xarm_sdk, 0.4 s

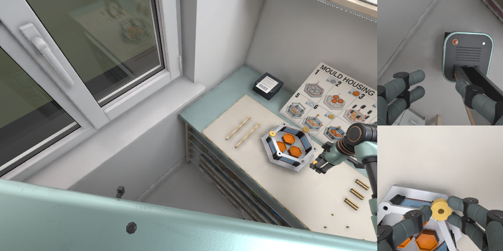R 434 -463 132, 0 0 -100, -86 50 0, 18, tips 0 -18 145, 12 17 146, -12 16 147. L 131 240 107, 0 0 -100, 0 -100 0, 38, tips 0 28 146, 12 -27 147, -12 -27 147. Base. Camera 118 9 826, 51 8 -86, 15 -99 0
right.set_servo_cartesian([434.3, -462.9, 132.5, 179.9, 0.0, -120.2])
right.set_gripper_position(120)
right.move_thumb(0.0, -18.5, 145.2)
right.move_index(11.5, 17.0, 146.0)
right.move_middle(-11.5, 15.8, 146.8)
left.set_servo_cartesian([131.0, 239.7, 106.8, -179.8, 0.0, 0.0])
left.set_gripper_position(258)
left.move_thumb(0.0, 28.4, 145.7)
left.move_index(11.5, -27.0, 146.6)
left.move_middle(-11.5, -27.0, 146.6)
base.move(0.0, 0.0, 0.0)

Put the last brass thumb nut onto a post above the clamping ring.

right.set_servo_cartesian([457.3, -434.9, 122.4, 180.3, -0.1, -106.2])
right.set_gripper_position(22)
right.move_thumb(0.0, -10.1, 142.5)
right.move_index(11.5, 11.3, 144.2)
right.move_middle(-11.5, 8.9, 144.5)
left.set_servo_cartesian([131.2, 239.9, 106.7, -179.9, 0.0, 0.0])
left.move_thumb(0.0, 28.2, 145.6)
left.move_index(11.5, -26.8, 147.0)
left.move_middle(-11.5, -26.8, 147.0)
